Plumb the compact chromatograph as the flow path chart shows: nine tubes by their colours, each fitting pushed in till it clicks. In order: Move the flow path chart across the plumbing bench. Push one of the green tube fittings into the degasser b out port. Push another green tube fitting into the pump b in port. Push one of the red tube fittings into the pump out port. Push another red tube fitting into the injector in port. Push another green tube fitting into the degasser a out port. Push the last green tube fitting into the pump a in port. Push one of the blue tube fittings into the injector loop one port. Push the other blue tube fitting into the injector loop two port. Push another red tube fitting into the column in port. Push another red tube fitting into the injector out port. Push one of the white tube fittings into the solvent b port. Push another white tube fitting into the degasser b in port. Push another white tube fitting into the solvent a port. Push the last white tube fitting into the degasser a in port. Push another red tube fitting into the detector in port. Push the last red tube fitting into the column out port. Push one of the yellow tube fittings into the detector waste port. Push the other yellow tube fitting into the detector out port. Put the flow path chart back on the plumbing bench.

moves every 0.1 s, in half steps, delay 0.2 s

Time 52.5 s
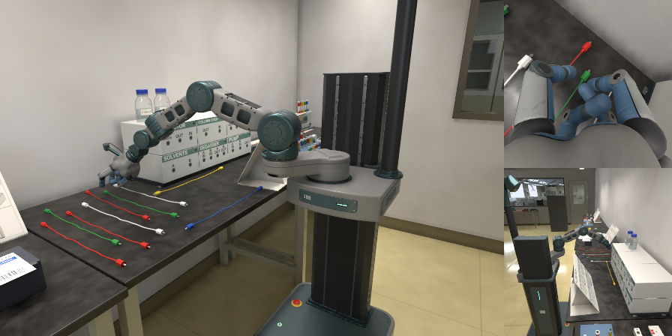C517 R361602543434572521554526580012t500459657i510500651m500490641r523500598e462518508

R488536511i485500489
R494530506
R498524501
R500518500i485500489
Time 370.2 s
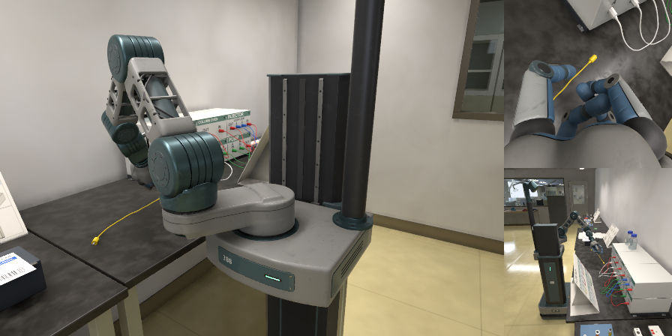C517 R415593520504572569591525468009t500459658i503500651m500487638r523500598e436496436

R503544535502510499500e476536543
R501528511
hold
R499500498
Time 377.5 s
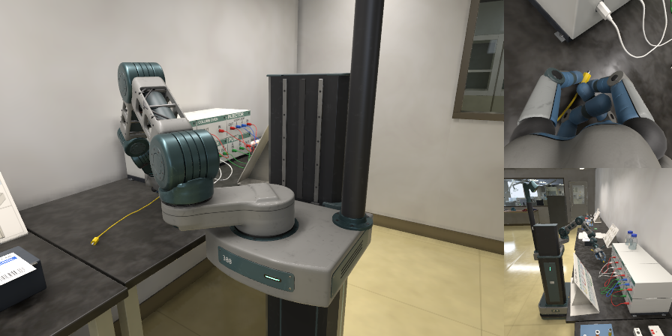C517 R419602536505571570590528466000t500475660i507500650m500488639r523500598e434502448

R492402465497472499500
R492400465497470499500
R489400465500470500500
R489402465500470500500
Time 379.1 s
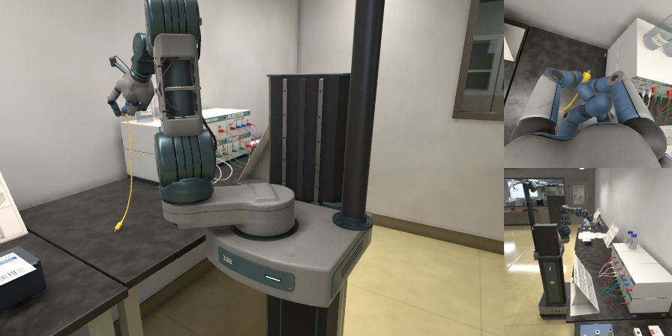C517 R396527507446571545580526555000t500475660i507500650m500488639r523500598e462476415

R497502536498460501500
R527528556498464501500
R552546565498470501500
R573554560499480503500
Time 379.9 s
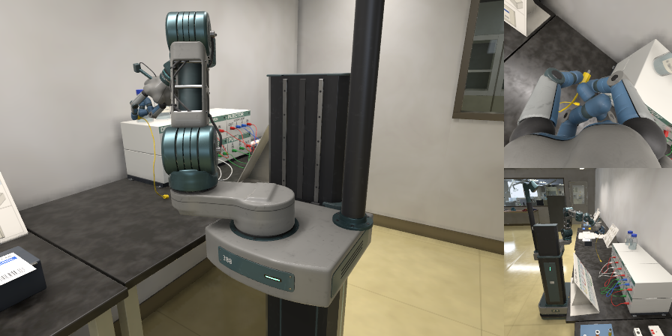C517 R411537524434572522554526580000t500475660i507500650m500488639r523500598e467480447

R590554541
R578554550
R563556559
R543554568
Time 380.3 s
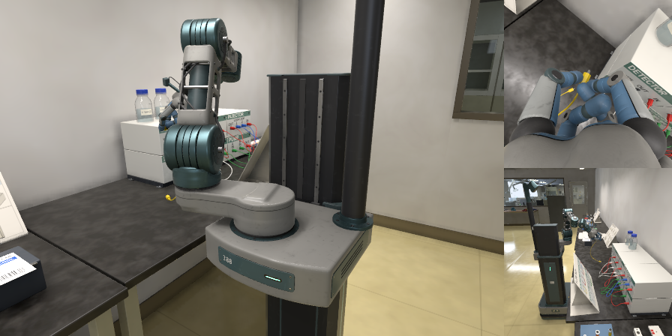C517 R429548533434572522554526580000t500475660i507500650m500488639r523500598e474483458

R525552573
R509548573
R494544572
R477536566
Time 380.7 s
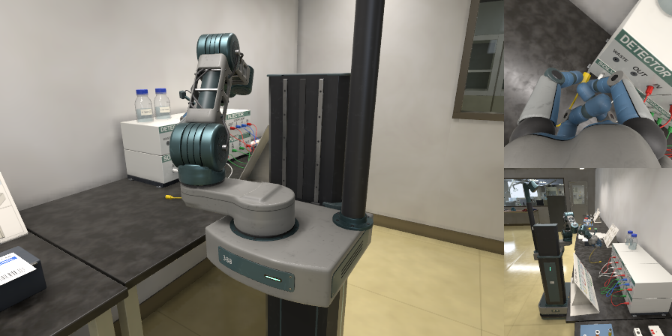C517 R435559548434572521554527580000t500475660i507500650m500488639r523500598e479490474

R465528556
R459520546
R461514536
R475508521
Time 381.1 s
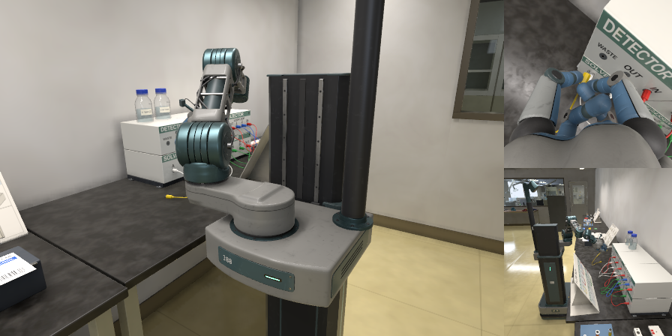C517 R429566560434572521554527580000t500475660i507500650m500488639r523500598e479497485

R490502506
hold
hold
hold
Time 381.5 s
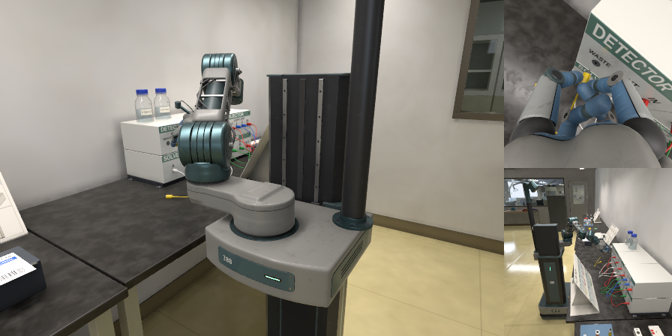C517 R426567563434572521554526580000t500475660i507500650m500488639r523500598e477499487

hold
hold
hold
R495500503500508500500
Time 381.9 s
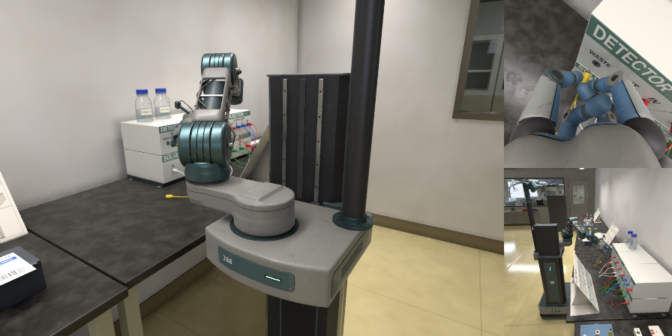C517 R425567563434572522554526580000t500475660i507500650m500488639r523500598e477499487

R490500506499514498500
R485498506499516498500
R485500506499516498500
R489500509501512497500
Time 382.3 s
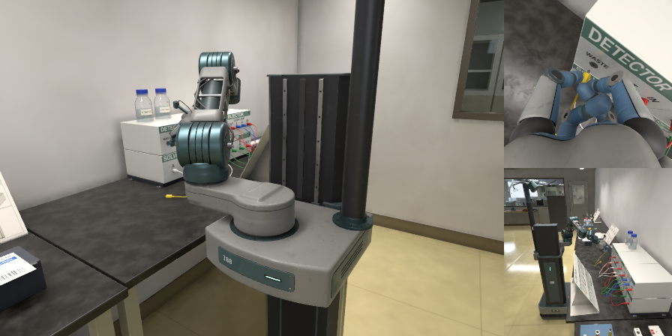C517 R424567564436572526560526575000t500475660i507500650m500488639r523500598e475497485

R488498507
R489498509
R491498508
R492498507
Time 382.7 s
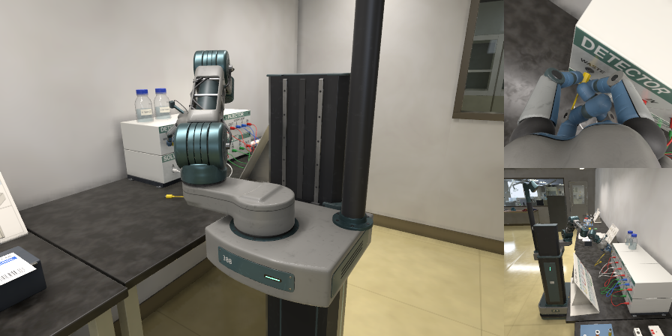C517 R421567565438573529565525572000t500475660i507500650m500488639r523500598e472497483

hold
hold
hold
hold
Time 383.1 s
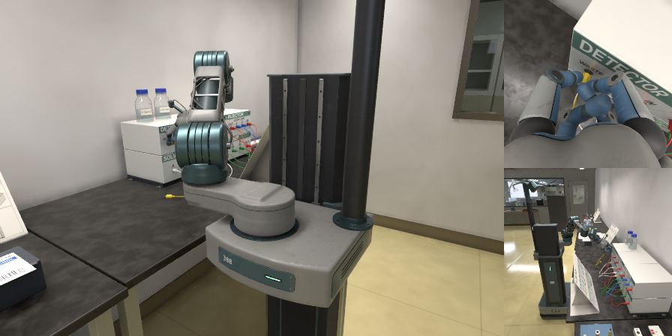C517 R421567566438573529564525572000t500475660i507500650m500488639r523500598e472497484

R494500506501506502500
R491500505501510502500
R488500507
R485500511500504500500
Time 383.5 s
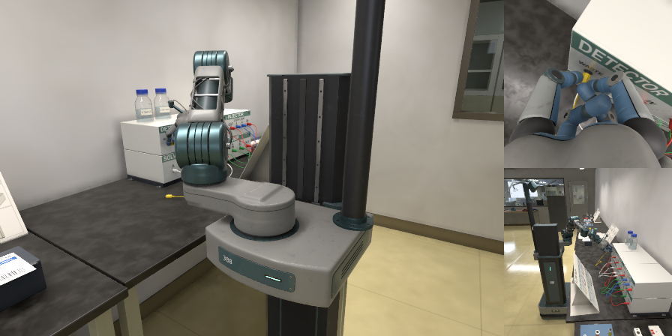C517 R421567566439573531566526570000t500475660i507500650m500488639r523500598e471497483

R486500512
R485500513
hold
hold
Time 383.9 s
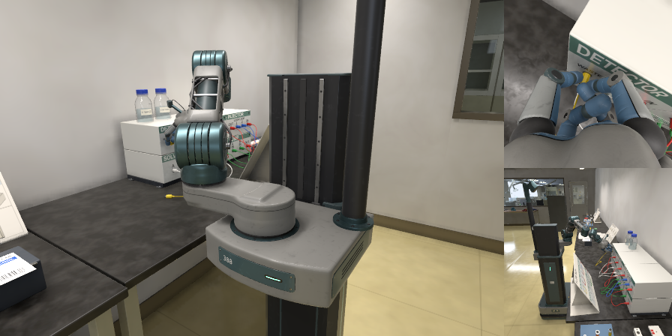C517 R420567566440573531567526569000t500475660i507500650m500488639r523500598e471497483

hold
R497500502
R503500496500500500500
R505500497
hold
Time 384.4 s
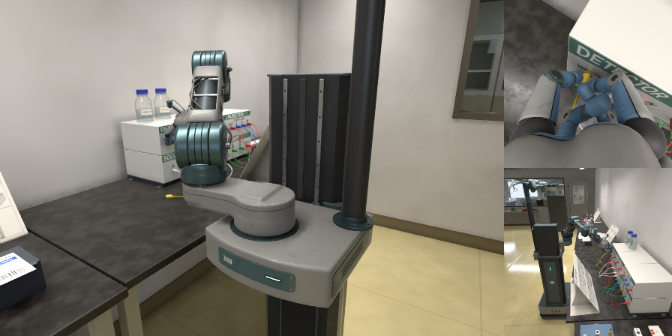C517 R420567566440573531567526569000t500475660i507500650m500488639r523500598e471497483

hold
Rt500486498i485500489
Rt500490496
Rt500490496
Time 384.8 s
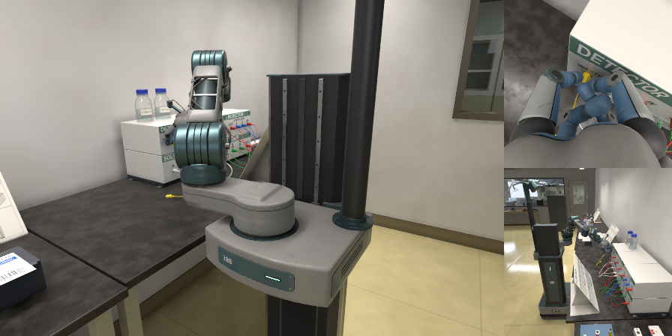C517 R420567566440573531567526569000t500475659i507500650m500488639r523500598e471497483

Rt500485499
Rt500491501
R497500499t500496502
Rt500502501
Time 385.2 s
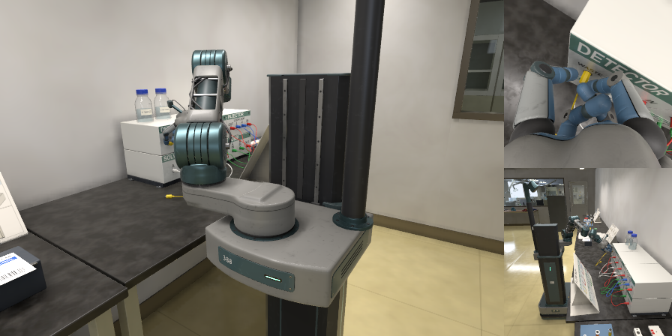C517 R420567566440573531567526569007t500462656i506500650m500488639r523500598e471497483

hold
hold
hold
R513484490500498500500
R526468481500494500500t500501500
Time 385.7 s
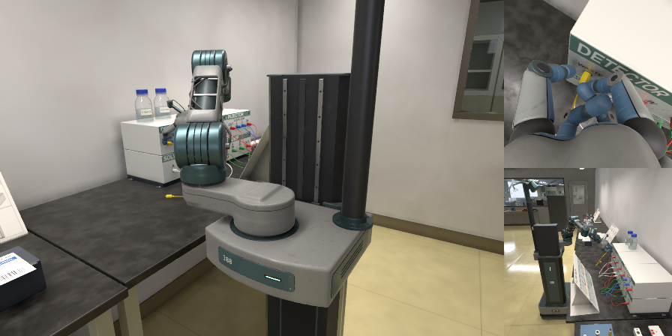C517 R420567566440573531567526569011t500458657i506500650m500488639r523500598e471497483

R542464460500486500500
R546472442500478500500
R540482429501470502500
R525494422501464502500
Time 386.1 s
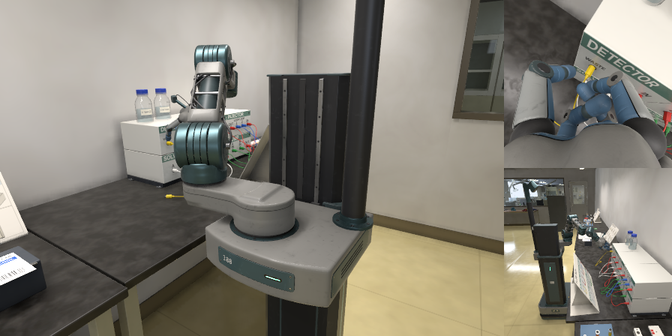C517 R427560558437573526561525575010t500459657i506500650m500488639r523500598e475492479

R500518431498460501500
R480544445498460501500
R477574460498460501500
R485592469498462501500
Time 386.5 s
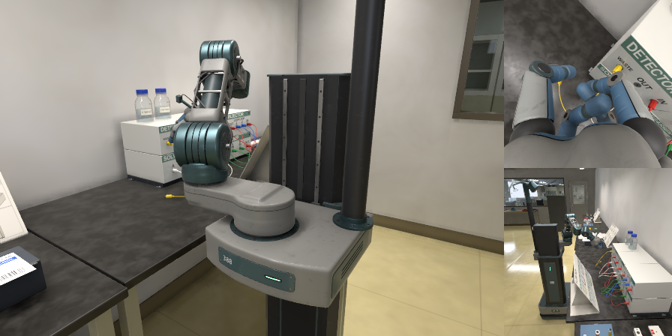C517 R429563544432573509539525589010t500459657i506500650m500488639r523500598e479493479

R494600478498464501500
R496602481500466500500e503566551
R495600482501470502500e501570547
R495596482501472502500e500568541
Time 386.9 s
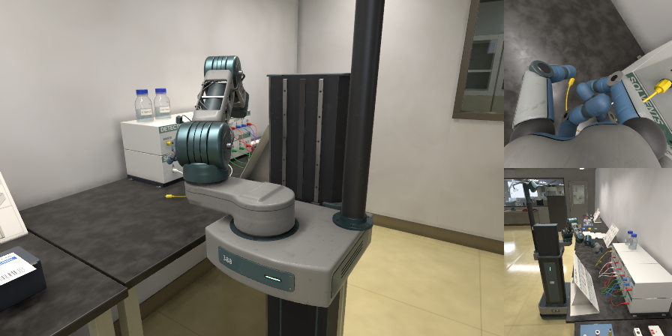C517 R427584538431572490514526596010t500459657i506500650m500488639r523500598e480504490

R499580489500480500500
R500560496499490498500
R498532497
hold
